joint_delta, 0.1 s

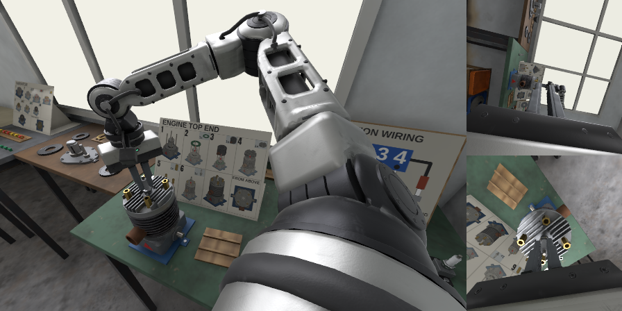R joints -52 132 47 105 -69 72 -116, 437 -251 220, 0 0 -100, 33 94 0, 11. L joints 14 46 -2 84 -47 72 9, 480 269 220, 36 -93 0, 0 0 100, 13. Torso joints 485. Base. Head -60 34. Camera 84 -77 526, 41 -72 -57, -87 -50 0

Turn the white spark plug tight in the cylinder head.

R516511477499514488774496 L500500500500500500501500 B500500500 E501500
